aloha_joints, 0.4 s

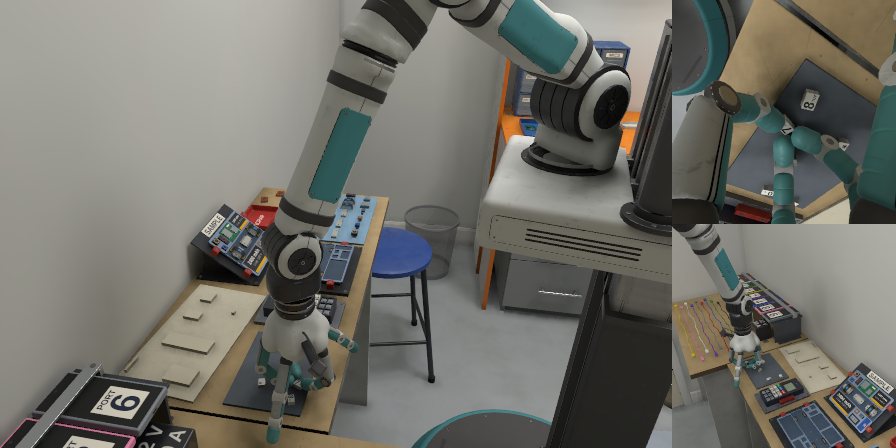R joints -49 49 106 0 25 58, 388 377 14, 0 0 -100, 99 -17 0, 11, tips 0 -13 133, 109 -36 132, 8 12 133, -8 11 132, -109 -35 132. Torso joints 749. Base. Camera 86 924 637, 35 -81 -47, -92 -40 0
[-0.852, 0.858, 1.851, 0.003, 0.433, 1.017, 0.07, 0.000, -0.013, 0.133, 0.109, -0.036, 0.132, 0.008, 0.012, 0.133, -0.008, 0.011, 0.132, -0.109, -0.035, 0.132, 0.749, 0.000, 0.000, 0.000]

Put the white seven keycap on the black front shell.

[-0.852, 0.812, 1.869, 0.002, 0.461, 1.017, 0.00, 0.000, -0.011, 0.131, 0.106, -0.034, 0.136, 0.007, 0.010, 0.131, -0.007, 0.009, 0.131, -0.102, -0.033, 0.138, 0.749, 0.000, 0.000, 0.000]
